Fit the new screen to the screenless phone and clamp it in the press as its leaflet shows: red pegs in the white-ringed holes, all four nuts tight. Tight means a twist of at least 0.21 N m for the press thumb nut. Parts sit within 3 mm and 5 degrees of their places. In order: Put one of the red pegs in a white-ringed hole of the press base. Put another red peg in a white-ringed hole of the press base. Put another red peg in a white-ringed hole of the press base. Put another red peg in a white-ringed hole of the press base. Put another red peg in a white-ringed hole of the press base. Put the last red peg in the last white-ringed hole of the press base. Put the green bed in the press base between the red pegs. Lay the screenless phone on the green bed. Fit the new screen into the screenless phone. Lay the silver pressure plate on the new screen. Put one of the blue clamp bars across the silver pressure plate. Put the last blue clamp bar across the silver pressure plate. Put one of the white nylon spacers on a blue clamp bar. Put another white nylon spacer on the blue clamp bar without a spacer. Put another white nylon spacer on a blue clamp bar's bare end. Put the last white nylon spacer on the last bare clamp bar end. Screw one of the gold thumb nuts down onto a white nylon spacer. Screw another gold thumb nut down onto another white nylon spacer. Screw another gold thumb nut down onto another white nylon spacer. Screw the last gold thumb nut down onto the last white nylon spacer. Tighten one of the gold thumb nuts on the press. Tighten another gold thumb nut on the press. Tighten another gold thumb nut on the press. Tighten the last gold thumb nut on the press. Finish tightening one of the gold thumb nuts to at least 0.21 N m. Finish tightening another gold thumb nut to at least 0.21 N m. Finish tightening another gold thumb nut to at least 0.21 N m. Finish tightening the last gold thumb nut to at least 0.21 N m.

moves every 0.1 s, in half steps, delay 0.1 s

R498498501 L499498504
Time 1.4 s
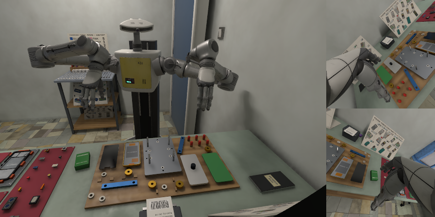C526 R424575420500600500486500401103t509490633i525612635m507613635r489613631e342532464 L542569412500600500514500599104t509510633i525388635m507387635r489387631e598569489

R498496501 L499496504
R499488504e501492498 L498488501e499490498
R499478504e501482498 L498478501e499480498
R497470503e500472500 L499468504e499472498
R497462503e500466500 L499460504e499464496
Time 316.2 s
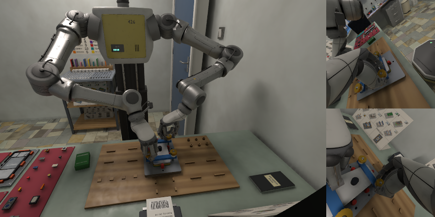C526 R487613377500600500561500421024t515529634i526567636m507571635r489544571e384541400 L508614408501600500596499528025t515470634i526430635m506429635r489456569e588533473

R497498505501388498500m501500500 L495496504497390501500t500499500
R497498505501402498500i500497499m500499500 L499496502496402500500i499501500
R498496503504418498500i500497499 L500498500497416498500
R498496496501428498500t500501500r500499501e670338490 L500500500497424498500i500498501r500500501
R496490488498438499500t501504500i501500500m500496500e662384513 L499500502497434498500t501490498i500503499m500504498r500500499
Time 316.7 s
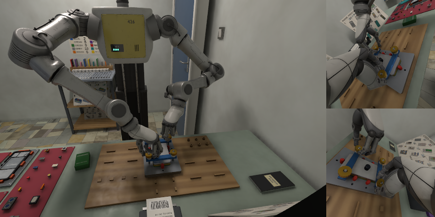C526 R487615378500600500600500499025t515528634i525566635m507572635r489544571e395509389 L508613408499600501540499592025t515471634i525431635m507429635r489456570e574561498

R495488492500450500500t500500501i500501500m500495500e614442523 L498498503499450497500t501482495i499508498m500508497r500500497
R496492500502492501500e525488506 L496498502499494497500t502478494i498511497m499510497
R497498505502544501500m500495500e413546485 L496498500499546497500t501481494r500500497
R497500508502576501500t501510498i499496499m500498499r500500499 L494498501498578499500t501480494i498512497r500500497
R495496504500588500500t502519495i499493498m499494497r500500497e334672518 L494498501500592500500t501479494
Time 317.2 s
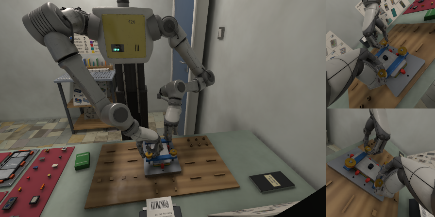C526 R487614377500600500599500516024t515526635i526567635m507567635r489543572e407498389 L508614408500600500522500598021t516468634i525430635m506432634r489456567e568568502

R492494497498596499500t503527492i499490497m499491495 L496498502502598501500t501479494r500499497
R494496494497604498500t502523493i499491497m499487494r500500497e443652556 L498498503503602502500t501479493i499510497r500499497
R496496495497606498500t501519494r500500497e492618554 L501498503502604504500t501480494i499509497m501507497e542368375
R496496495496590500500t500508498i499496499m500493498r500500499 L501498503501588503500t500491498i500504499m500503499r500501500
R494494498497564501500t500499500i499500500m500500501r500500502 L499496502502564501500t500501500i500501500m500501500r500501502
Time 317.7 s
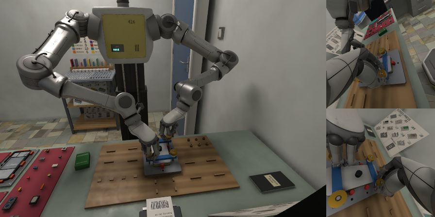C526 R487614377500600501574501433019t516532634i526565635m507570636r489543568e383538399 L508614408501600500590499544020t516468634i525431635m506432635r489455562e587536478

R494496498497506501500t500499500i499501500m500501500 L496498502503508499500t500502500i499500500m499500500e495504492
R494498501497442501500t500499500 L496500502502442501500e495564568
R495498504499400502500i500500499m500501499 L497500505502402501500t500501500i499500500m500499500
R497498505500386500500t500499500i500500499m500502500e512372441 L495498504500390500500e451632621
R498498503501396498500m500502500 L499498502498398499500
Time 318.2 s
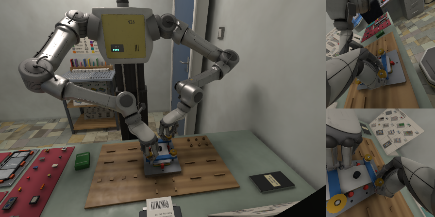C526 R487614377499600500582501442024t515530634i526569636m507572636r489543569e382535398 L508614408500600501584499554025t515471634i525430636m505430635r489456564e586541482

R497496501501418498500t500499500 L502498501496418500500m500500499
R499496502503432499500 L499498502497432498500i500500499
R498494496501440498500t500503500i500501501m500497500r500500502 L499498502498436496500t500498500i501501499m501499500r500500507
R496490488498446499500t500502500i500498501m500494500e652400519 L499498502499442497500t501495500m501498501
R495490492500456500500i500497501m500494500e602456522 L496498502498454499500i501499500
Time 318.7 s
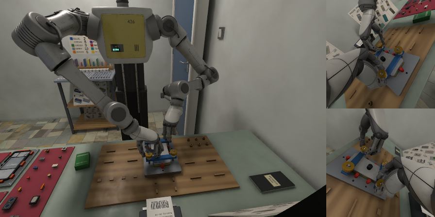C526 R487615378500600500599500513027t515528635i526568635m507573636r489543570e405500389 L508614408500600501525499597025t515471634i525429635m506430634r489456566e569567502

R494494501502500501500i500495500m500494499e500502500 L494500501498502499500t500499500
R497498505502550501500i500500499m500494499 L496498500499554497500t500493498i499504499m500504499r500500499
R497500508502578501500t501505499i499497499m500498499e332634492 L496498500499582497500t501484495i499508498m500508497r500500497
R495498504500590500500t502515497i499494499m500495498r500501498e341674522 L497498501500594500500t502477492i498511497m500511496
R492496495497598501500t503523494i498490498m500491496r500500497 L499496502501598503500t502478493i499508498m500509497r500500497
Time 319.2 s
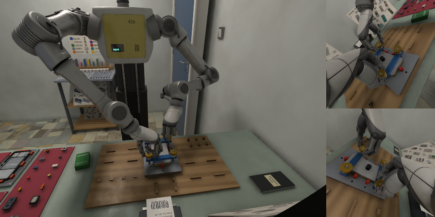C526 R488614378499600501600501498023t515527635i526566635m507567636r489543571e396508389 L508614408501600500540499592022t515468634i526431635m507430635r489456570e573563499

R493496496497604498500t502525492i498489496m499485493r500500497 L499496502501602503500t502477493i499508498r500500497
R495496497497604498500t502518495i498491497m499487495r500500498 L500496500501602503500t501482494i499507498m500507497e539370373
R493496496496586500500t500506499i500497499m500495498r500501500 L500496500502584504500t500493498i499503499m500503499r500500501
R494496498497562501500t500499500i500501500m501500500r500500502e530544524 L497494501503560502500t500501500i499500500m500500499
R493496500497534501500t500499500m500501500r500500502 L497494501502534501500t500501500
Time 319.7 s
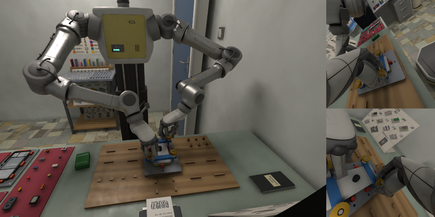C526 R488614377501600501562500421020t515531635i526565636m507570637r489544568e384542401 L508614408500600499596500528021t516467634i526431635m507430635r489456566e588532473

Rt500498500i499500500 Lt500501500i500500499m500500499
Ri499499500m499501500
Rt500497500i499500499m500503500
Ri499500499 Li500501500m500500501
Lt500498500
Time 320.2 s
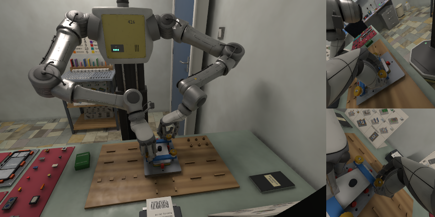C526 R487613376501600500549500413026t515528635i526569637m507572637r489544570e386545403 L508614408500600500599500514025t515470634i525430634m507429634r489456568e587528468

R498498503500496500500t500500499i500499499 L496498502500498500500
R499500502500464500500t500501500i500499499 L496500502501466498500t500497499e499540542
R499500502500422500500 L497500501501424498500e496582592
R498498503500396500500 L496498502498396499500i500501500
R498496506503388499500 L495496504496388500500
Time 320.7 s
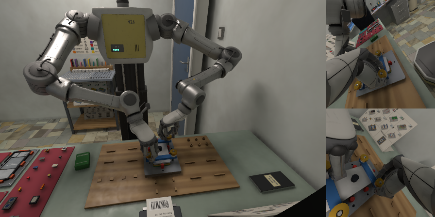C526 R487614377500600500571500429028t515527634i526569635m507574637r489544570e383539400 L508614408501600502592499539024t515470634i526430634m507429635r489456568e587536477

R498496503503400499500e556354446 L496496502496400500500
R497494498502420497500t500501500i500501501 L499498502497418498500t501497499
R497496498502432497500i500503501m500500499r500500501 L500500500497428498500m500501499
R497494493501438498500t501504499i500499500m500494498 L497500501498434499500t500500501i500498501m500502500r500500503
R496488491500446500500t501504500i500494500m500492499e651406523 L496498502498442499500t500502501m500504501
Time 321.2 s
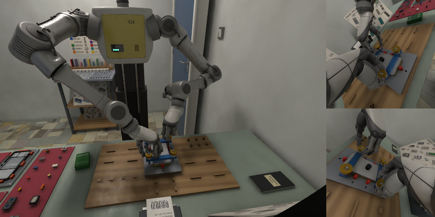C526 R487615378500600500600500506028t515528635i526570636m507574637r489544570e398506389 L508614408500600501533499594024t515470633i526430635m507429635r489456568e572564500

R496488495501466503500t500502500e575470517 L496498502499466497500
R495498504502518501500i500497500m499495500e463524491 L494498501499518497500t500498500i500501500m500501500
R497502505502564501500t501509498i499497499m499497499 L494500501499564497500t501489498i499505499m500504498r500500499
R497500508502586501500t502518495i499494497m499495497r500500497e329650500 L496498502498588499500t502480495i499509498m500508496r500500497
R496496502500592500500t503527491i498490496m500491495e359674531 L496496502499596502500t502477493i499510497m499510495
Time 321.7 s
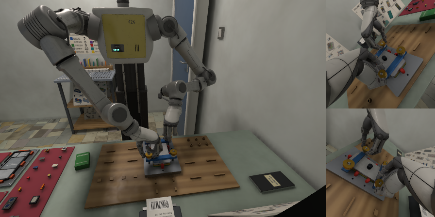C526 R487614377500600500600500509023t515527635i526566636m507567636r489544571e403502389 L508614408501600500529499596023t515470634i526430635m507431636r489456571e570567501

R495496497497600498500t502525492m500488494r500500497 L499496502501600503500t502478492r500500497e581370400
R495496497497606498500t502523493i498491497m500486494r500500497e466638554 L499496502503604502500t502476492i499509497m500511496r500500497
R495494497497602498500t501515496i499494498m499490496r500500498 L499494502502600504500t501485496i499506499m500507498r500500498
R495494497497580501500t500503499i500498499m500497499r500500501 L500494500502578504500t500497500i500502500m500502500r500500501e506416404
R494494498497540501500t500499500i500499500m499500500 Lt500501500i499500500m500500499r500500502
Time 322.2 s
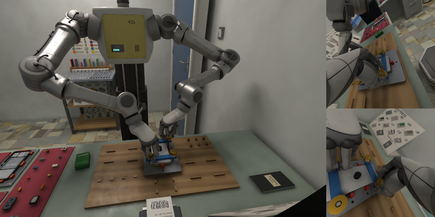C526 R487614377500600501569500428019t515531634i526565635m507569636r489544566e383539400 L508614408501600500593499536020t516468634i526431635m506431635r489456566e588534476

R494496501497474501500t500499500i499500500 L496496502502474501500t500502500m500500499e496534533
R494498501499418502500t500499500i499500500m500500499 L496498502501420498500i499500499m500499499e489590595
R495498504500392500500t500499500i499500500m500501500 L495498504500394500500t500501500i500500499
R497498505503390499500t500499500i500500499m500502500e530366446 L496498502497392501500i500499500
R498496503503404499500 L499498502496404500500
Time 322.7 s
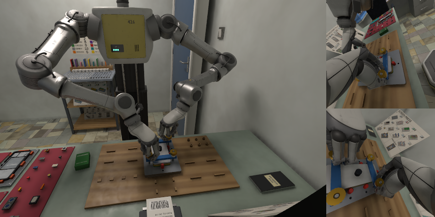C526 R487614377499600499588501452025t515529634i526568636m507571636r489544568e382531396 L508614408500600502578499563025t515471634i525430635m506430635r489456568e585545486

R497494501502422497500t500501500i500499499 L499498502497420498500
R498494496502432497500t500502500i500501500m500498499r500500503e662344494 L499500502497428498500t500498500m501499501r500500504
R496492491501440498500t500501500i500497501m500494499 L498500503499436497500i500503500m501503501
R495488492499450502500e616444522 L498498503499450497500t500499500i500504501
R496494500501498503500i500499500m500495500e497504501 L497498501499498497500i500499500m500505500
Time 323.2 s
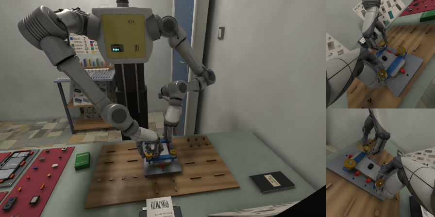C526 R487614377501600500598499522025t515527635i526568635m506570635r489544570e412496390 L508614408499600501516499599025t515471634i526429635m507430635r489456571e565571503

R495500504502554501500i500502499m500498500 L494500501499554497500t501492498i499503499m500503498r500500499
R497500505501586498500t501511498i499495499m500497499e336630493 L494500501499590497500t502484495i499507497m499507496r500500497
R497496505500600500500t502520495i499490498m500493497r500500497 L493498503500604500500t502476492i499511496m499509495
R495494497498608499500t503526492i498487496m500489494 L496496502501608503500t502477493i499509497m500510496r500500497
R495494497497610498500t502524493m500487494r500500497 L499496502502608504500t502477493r500500497e566358378
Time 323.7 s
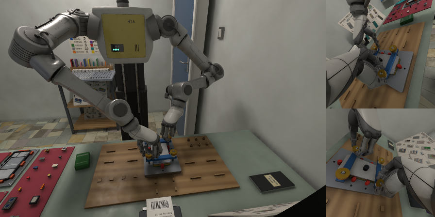C526 R487614377499600501597501478021t515529634i526564635m507568636r489544570e389517391 L508614408502600500558499581021t515469634i526432635m506432634r489456569e579556495

R494494498497602498500t501515496i498494498m499491496 L501494503502600504500t501485496i499505499m500506498r500500498
R494494498497580501500t500503500i500499500m499497500r500500501e523566534 L501494503502578504500t500497499i500501499m499502499r500500501
R493494500497540501500t500498500i499500500m499500500r500500502 L499494502502540501500t500501500i500501500m499500500r500500502
R494496501497474501500i500499500 L496496502502474501500t500502500i500501499e496536533
R497498505499418502500t500498500i499499500m500501500 L495498504502420501500e487594598
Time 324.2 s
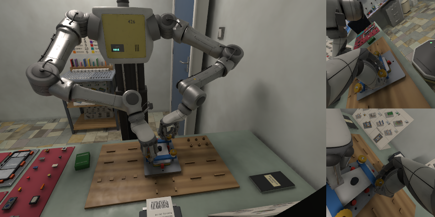C526 R487614376500600501555500417022t515529635i526566636m506569636r489544569e385542402 L508614408501600500598499521023t515469634i526430635m506431635r489456568e587530471

R498498506500390500500i500499499m500502500 L497498505500394500500
R498498506503388499500t500497500i499500499m501503500e533362445 L498498503498392499500m500500499
R497496501503404499500t500499500 L497498501496404500500
R497496501502420497500 L500500500497418498500
R498494496502430497500t501503500i500498500m500497499r500500502e661350496 L499500502497426498500i499498501m501499500r500501503
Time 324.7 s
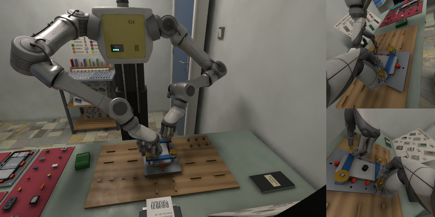C526 R487615378499600500599501486027t515526634i526568635m507573636r489544570e389516390 L508614408500600501551499586024t515471634i526431634m506430635r489456569e577558497

R496490491500440500500t501507500i500495500m500493499 L498498503498436499500t501493499i499500501m501501500r500500502
R495488492499454502500t500502500i500495500e606450520 L496498502499452497500t501484496i499504499m501505498r500500499
R496494500500498500500i500499500m500495500 L494498501499500497500t502478493i499510497m500509497r500500497
R495500504503550499500t501511497i499495498m500498499r500500499 L493498500499552497500t502480494r500500497
R497500508503578499500t502520495i498492497m499495497r500500497e340622491 L496498500498580499500t502480494i498510497m499509497r500500497
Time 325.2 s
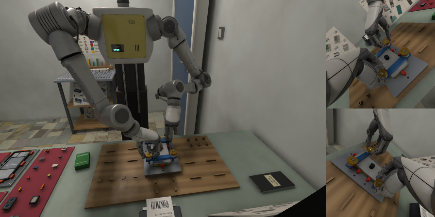C526 R487614377500600499596500527024t515526635i526566636m507567636r489544571e413496391 L508614408499600501511499599021t516468633i526430635m507431634r489456569e562573504

R497496505502588501500t503527492i498489496m499492496e344670521 L494498501500592500500t501480493r500500497
R496494500497596501500t503526492m499490496r500500497 L494498501502598501500t502479493r500500497
R495494497496604500500t502525492m500489495r500500497e447650557 L496498502501604503500t501479494r500499497
R496496495497606498500t501519494i499492497m500489495 L499498502502604504500t501482495i499507498m501506498e543374378
R495496497497588498500t500508498i499496499m500495498r500500501 L499496502502586504500t500492498i500503499m500503499r500501500
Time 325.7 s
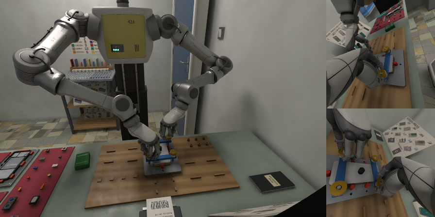C526 R487614377499600501585502448019t516532634i526564635m507570636r489544567e383533396 L508614408502600500581499559020t516468634i525431634m505433634r489456564e585544485

R494494498497564501500t500499500i499500500m499500500 L496496502501560503500t500501500i500501500m500501500r500501502
R496496500497536501500i499500500m499500500 L496498502502502501500t500502500i500501500m500500499
R494496501t500499500i499500499m499500500 L495498504503438499500
Rm500501500 L496498507502402501500
Rt500499500i499500499m500503500 L494498506497390501500
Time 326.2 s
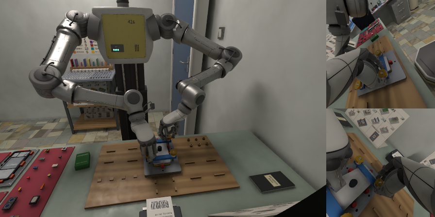C526 R487614376501600500549500413024t515529634i526568636m506570636r489544568e386546403 L508614408501600501592499539024t515470634i525429635m506431634r489457565e587535477

L496498502497386498500m500501500
R499500502500500500500i499498499 L498498499497382498500t500499500i500499500m501497501r500500505
L500498500497402498500t500500501i501502500r500500506
Rt500501500i500497499 L499498502497430498500t500495499i500501500m501500500
L499498502497460498500t501486497i499505499m500506499r500499499
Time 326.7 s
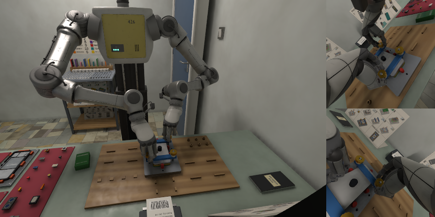C526 R487614377500600500549500413027t515528634i525569635m506573636r489544568e386546403 L508614408499600501519499598026t515471634i525429635m506428635r489457569e568568501

L499498502499482497500t502478493i498508497m500510497r500500497
Ri499497499 Lt502479493i499509497r500500497
Lt501481494i499510497r500500497
L498498499498502499500t501479493i499511497m499509496r500500497
Ri500496500 L498498499498534499500t501479493r500500497
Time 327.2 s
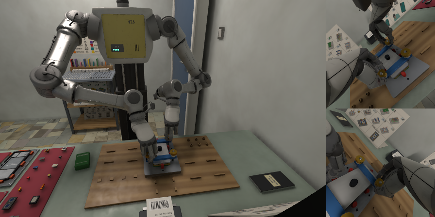C526 R487614377500600500549500413026t515529634i525568635m506573636r489544568e386546403 L508614408500600501501499600021t516467634i526431635m507431634r489456567e561574504

L498498499500578500500t501479493m499508497r500499497
Ri500496499 L497498498500606500500t501479493r500499497
L497498498502614501500t501479493r500499497
L498498499501612503500t501478493m501507498
R494498501i499497499 L499496497502610504500t501479493i498508498m501506498r500499498e551356371
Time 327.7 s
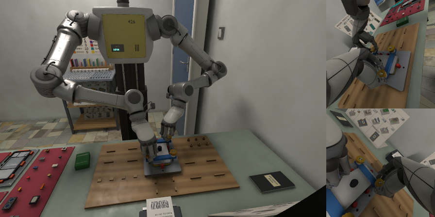C526 R487614377500600500549500413025t515529634i526567635m506573636r489544568e387546403 L508614408502600500564499577020t515468634i526432635m505432634r489455562e581552491

L499494502502592504500t500490498i499505499m500502500r500499500
L499492502501568503500t500501500i500501500m499499500r500500501
L495494504501542503500i500501499m499498500
Rt500501499 L497494505502518501500m500497500r500501501
hold
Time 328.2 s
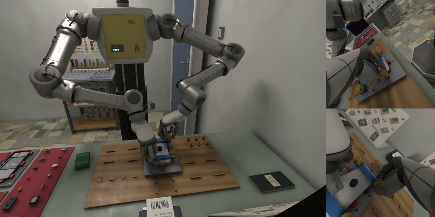C526 R487614376500600500549500413025t515528634i525567635m506573636r489544568e386546403 L508614407500600499599500515023t515470634i526429635m505432634r489455562e587528468

Lt500499500
L497498501
R496490502500496500500t499497501i499502500m500503500r500500501 L497492501500496500500t499503500i500497500m500497500
R496480502500490500500t499496501i499507500m500504500r500500502 L497480501500490500500t499506499i500495500m500495500r500501503
R496472502500486500500i499508499 L500472500500484500500i500493501m501495501r500501506
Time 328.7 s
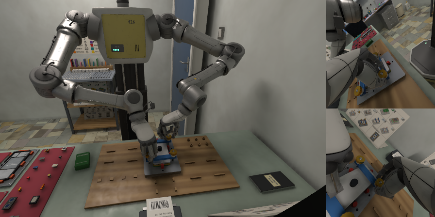C526 R487613377500600500550500413026t515529634i525569635m506574636r489544568e386545403 L508613408500600500599500514026t515471634i526429635m505430634r489455562e587528468

R496470507500482500500t500498500i500507500r500500502 L501472498500482500500t500503500i500496501m501496501r500501506
R492476512500478500500i501503500e483468482 L503478492500478500500i500499500r500500505
R489484517500474500500 L507484485500474500500r500500503
R483490523500468500500 L511490479500470500500r500500502
R481494530501464498500 L514496474500466500500
